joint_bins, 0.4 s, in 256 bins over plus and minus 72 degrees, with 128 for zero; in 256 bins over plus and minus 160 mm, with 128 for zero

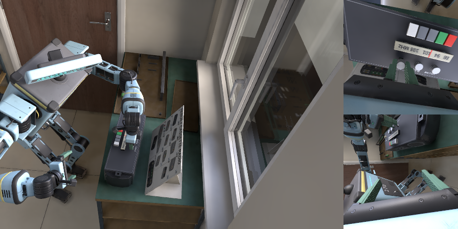R joints 108 89 -67 110 149 -80 -3, 394 -327 232, -5 85 -52, 37 -47 -80, 108. L joints 125 -1 -84 64 -90 96 -99, 565 -51 143, 1 -1 -100, -27 96 -1, 21. Torso joints 339. Base. Camera 939 -900 1461, -15 65 -75, 92 36 13

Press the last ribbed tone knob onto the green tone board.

128 128 128 128 128 128 128 251 127 128 127 129 127 127 128 30 128 128 128 128
